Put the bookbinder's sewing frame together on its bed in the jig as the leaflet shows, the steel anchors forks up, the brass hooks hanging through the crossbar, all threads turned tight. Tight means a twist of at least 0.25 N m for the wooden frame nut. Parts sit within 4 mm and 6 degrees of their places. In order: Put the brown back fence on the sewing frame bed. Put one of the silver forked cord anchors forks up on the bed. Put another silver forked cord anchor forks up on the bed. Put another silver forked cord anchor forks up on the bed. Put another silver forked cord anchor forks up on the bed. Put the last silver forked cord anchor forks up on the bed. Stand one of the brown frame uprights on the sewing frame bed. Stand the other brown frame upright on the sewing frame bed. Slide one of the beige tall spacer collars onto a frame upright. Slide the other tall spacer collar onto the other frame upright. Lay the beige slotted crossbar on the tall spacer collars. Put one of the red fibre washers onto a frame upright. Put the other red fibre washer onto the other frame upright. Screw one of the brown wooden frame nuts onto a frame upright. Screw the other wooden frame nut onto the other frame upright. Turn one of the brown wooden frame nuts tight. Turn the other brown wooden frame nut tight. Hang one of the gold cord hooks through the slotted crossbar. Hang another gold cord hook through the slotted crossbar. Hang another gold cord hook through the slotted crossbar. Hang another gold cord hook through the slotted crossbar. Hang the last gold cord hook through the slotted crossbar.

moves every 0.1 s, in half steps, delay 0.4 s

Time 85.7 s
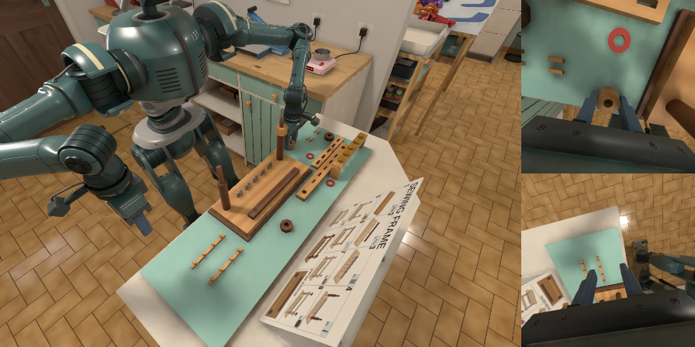C548 R433620322501600499422501563042e359579330 L525672442499600499437499423036e536596515

L500454500
L500434500
L498416501e502464509
L498402501e502460506
L500398500e502462506
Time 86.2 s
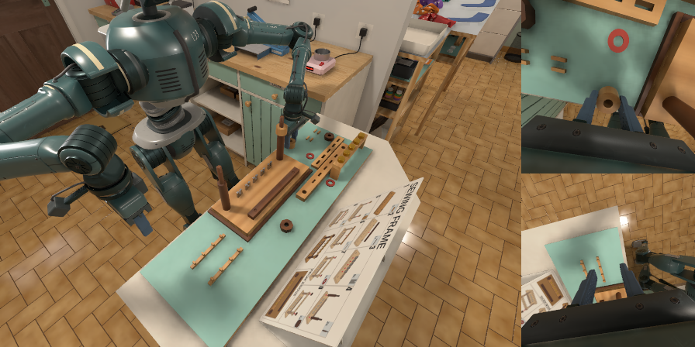C548 R433620322501600499422501563042e359579330 L525669442500600499437499423036e536595515

L500394500
L500394500
L496398498501500502500
L487406484501502502500
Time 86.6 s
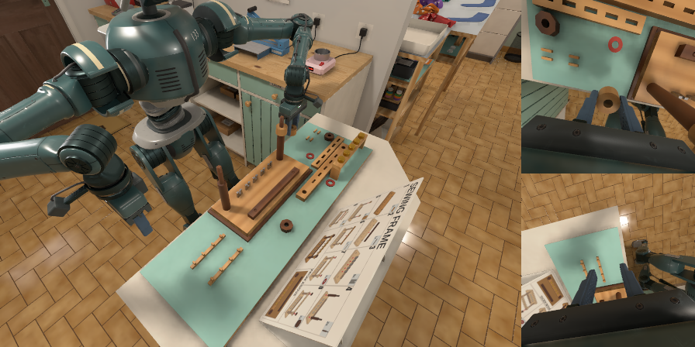C548 R433620322501600499422501563042e359579330 L525651443500600499437499423036e536588517

L476420468501506502500
L460448445500512500500e518470424
L447474425500514500500e520478407
L439490415500516500500e515486391
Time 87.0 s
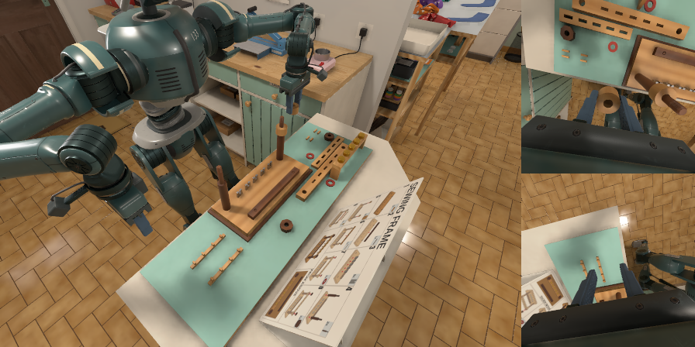C548 R433620322501600499422501563042e359579330 L524628443500600499437499423036e536580517

L438496414500518500500e506486390
L439498415498516501500
L438498414498516501500
L439498415499516498500
